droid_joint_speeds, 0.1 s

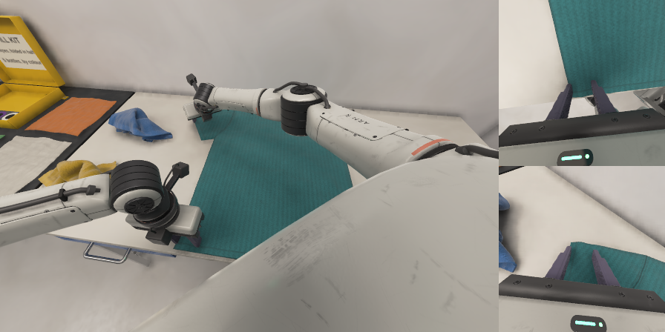R joints 75 14 -90 39 -127 41 -134, 794 -199 819, 69 -5 -73, -7 -100 0, 50. L joints 84 19 -100 114 80 -82 56, 336 25 814, 0 -1 -100, -64 -77 0, 45. Torso joints 331. Base. Head -32 52. Camera 134 -39 1293, 53 -33 -78, -52 -85 0

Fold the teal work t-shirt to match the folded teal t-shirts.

[0.01, -0.02, -0.01, -0.03, 0.00, 0.02, -0.03, 0.69, -0.01, 0.04, 0.01, 0.03, -0.01, 0.03, -0.01, 0.69, 0.000, 0.000, 0.000, 0.00, 0.00, 0.00]
